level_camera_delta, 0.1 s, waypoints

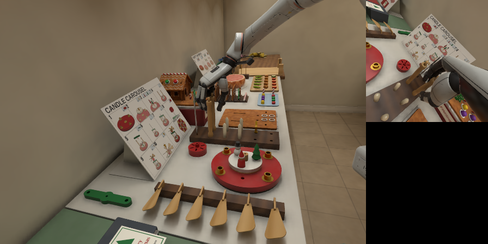R 100 350 907, -3 100 -1, -98 -4 -17, 32, tips 21 40 176, 34 93 178, 9 93 178, -14 57 94, -30 55 84. Base. Camera 485, -4 41 91, 100 10 0

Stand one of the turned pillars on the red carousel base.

R500500501501499501499t500502500i500498500m500498500r500500500l501500500 B500500500
